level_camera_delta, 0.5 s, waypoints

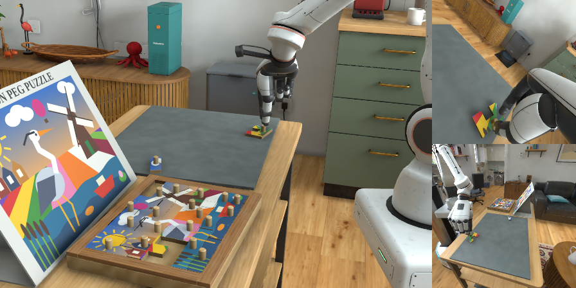R 150 479 1436, -1 100 0, -4 0 100, 4, tips 21 48 177, 22 84 178, 8 62 105, -14 57 94, -30 55 85. Base. Camera 1301, 1 37 93, 100 -3 0

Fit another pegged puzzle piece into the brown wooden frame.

R499523499500500500499t500500500i500501500m500500500r500500500l500500500 B500500500
